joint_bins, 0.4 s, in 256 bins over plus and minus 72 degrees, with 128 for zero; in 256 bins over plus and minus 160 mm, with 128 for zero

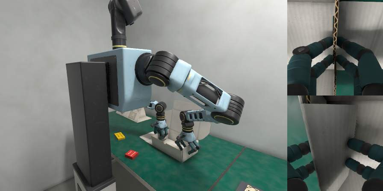R joints 52 37 -92 96 55 -72 -23, 394 -140 846, 0 -4 -100, 2 100 -4, 34, tips 19 -26 110, 19 25 109, -19 24 109, -19 -26 111. L joints 45 27 -81 91 50 -79 -26, 403 80 855, 0 0 -100, 1 100 0, 0, tips 19 7 132, 19 -9 132, -19 -8 131, -19 9 132. Torso joints 844. Base. Camera -298 -567 1337, 64 75 -19, 76 -65 -2

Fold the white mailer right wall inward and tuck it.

128 128 128 128 128 128 128 45 128 128 128 128 128 128 128 128 128 128 128 128 128 128 128 128 128 128 128 0 128 110 116 128 152 110 128 152 109 128 104 109 128 128 128 128
